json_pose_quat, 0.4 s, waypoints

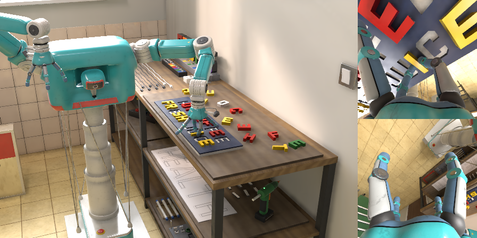R 359 -217 323, 0 0 -100, 0 100 0, 126, tips 0 -73 123, 72 0 123, 0 72 123, -72 0 123. L 477 388 43, -2 -1 -100, 100 0 -2, 10, tips 0 11 124, 99 0 106, 0 -12 124, -96 0 108. Base. Camera 2037 -255 844, -86 31 -40, 34 94 -2
{"right": {"position": [0.359, -0.217, 0.323], "rotation": [0.001, 0.000, -1.000, 0.000], "gripper": 0.126, "thumb": [0.000, -0.073, 0.123], "index": [0.072, 0.000, 0.123], "middle": [0.000, 0.072, 0.123], "ring": [-0.072, 0.000, 0.123]}, "left": {"position": [0.477, 0.388, 0.043], "rotation": [0.003, -0.706, -0.708, 0.012], "gripper": 0.010, "thumb": [0.000, 0.011, 0.124], "index": [0.099, 0.000, 0.106], "middle": [0.000, -0.012, 0.124], "ring": [-0.096, 0.000, 0.108]}, "base": [0.000, 0.000, 0.000]}

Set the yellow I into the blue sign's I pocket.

{"left": {"position": [0.476, 0.388, 0.049], "rotation": [0.004, -0.706, -0.708, 0.012], "gripper": 0.022, "thumb": [0.000, 0.019, 0.123], "index": [0.096, 0.000, 0.108], "middle": [0.000, -0.017, 0.124], "ring": [-0.098, 0.000, 0.106]}}
